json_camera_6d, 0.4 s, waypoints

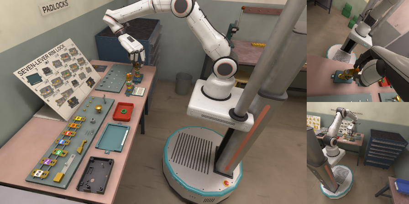R -108 -241 1045, 0 76 65, 85 33 -40, 18, tips 20 47 176, 34 88 178, 9 85 177, -14 59 80, -31 59 72. Base. Camera 1443, 3 -76 -65
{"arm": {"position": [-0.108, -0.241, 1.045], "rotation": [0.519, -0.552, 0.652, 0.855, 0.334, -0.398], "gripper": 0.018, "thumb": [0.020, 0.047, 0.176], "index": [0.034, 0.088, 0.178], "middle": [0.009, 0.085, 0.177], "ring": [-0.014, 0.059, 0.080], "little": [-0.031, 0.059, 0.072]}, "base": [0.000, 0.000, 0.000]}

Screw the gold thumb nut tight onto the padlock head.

{"arm": {"position": [-0.107, -0.242, 1.046], "rotation": [0.879, -0.289, 0.379, 0.477, 0.557, -0.680], "gripper": 0.003, "thumb": [0.023, 0.061, 0.172], "index": [0.032, 0.081, 0.175], "middle": [0.009, 0.080, 0.175], "ring": [-0.015, 0.061, 0.080], "little": [-0.030, 0.058, 0.073]}, "base": [0.000, 0.000, 0.000]}
